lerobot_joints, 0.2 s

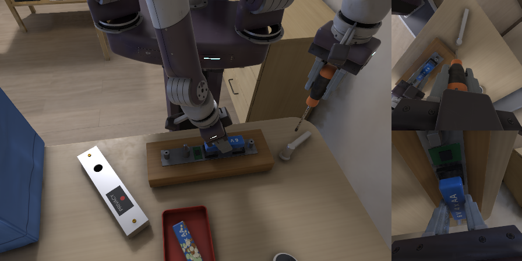R joints -38 18 60 80 65 26 -126, 306 122 87, -12 42 -90, -97 -26 1, 30. L joints 27 -11 25 125 0 41 113, 277 303 270, 0 0 -100, 64 76 0, 30. Torso joints 852. Base. Camera 694 69 621, -62 -4 -79, -9 100 2
{"right_j1.pos": -38.5, "right_j2.pos": 18.4, "right_j3.pos": 59.7, "right_j4.pos": 79.5, "right_j5.pos": 64.8, "right_j6.pos": 26.4, "right_j7.pos": -126.5, "right_grip.pos": 32, "left_j1.pos": 27.5, "left_j2.pos": -11.0, "left_j3.pos": 25.2, "left_j4.pos": 125.3, "left_j5.pos": -0.3, "left_j6.pos": 40.6, "left_j7.pos": 112.6, "left_grip.pos": 32, "t1.pos": 852.5, "forward.pos": 0.0, "left.pos": 0.0, "turn_left.pos": 0.0}

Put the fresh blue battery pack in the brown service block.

{"right_j1.pos": -38.5, "right_j2.pos": 19.2, "right_j3.pos": 59.9, "right_j4.pos": 78.7, "right_j5.pos": 65.1, "right_j6.pos": 26.3, "right_j7.pos": -126.8, "right_grip.pos": 0, "left_j1.pos": 27.5, "left_j2.pos": -11.0, "left_j3.pos": 25.1, "left_j4.pos": 125.3, "left_j5.pos": -0.3, "left_j6.pos": 40.7, "left_j7.pos": 112.6, "left_grip.pos": 22, "t1.pos": 852.5, "forward.pos": 0.1, "left.pos": -0.1, "turn_left.pos": 0.0}
